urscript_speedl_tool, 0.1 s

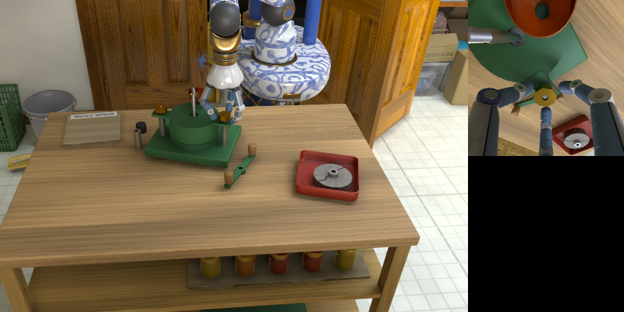R -11 637 1057, 1 100 0, 98 -1 21, 44, tips 0 -30 146, 26 15 146, -26 15 146. Base. Camera 761, 1 59 81, 100 -2 0

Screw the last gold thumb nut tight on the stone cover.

speedl(in_tool([0.001, 0.004, 0.000, -0.02, 0.01, -2.22]), a=5)
rq_move(190)
set_thumb([0.000, 0.025, 0.000])
set_index([-0.019, -0.009, 0.000])
set_middle([0.020, -0.010, 0.000])
set_base([0.000, 0.000, 0.00])
